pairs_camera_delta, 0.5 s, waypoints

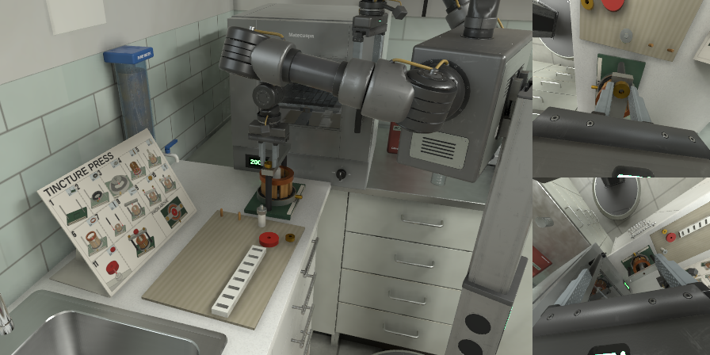R 270 -311 1176, 0 89 46, -60 37 -71, 110. L 8 -46 1306, 0 89 46, -94 -16 30, 27. Base. Camera 1650, 0 -89 -46

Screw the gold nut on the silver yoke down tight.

R: position x=+0 y=+0 z=+0 | L: position x=+2 y=+0 z=+0 rotation rx=+0.0 ry=+19.5 rz=+10.0 grip=-9 | base forward=+0 left=+0 turn_left=+0.0
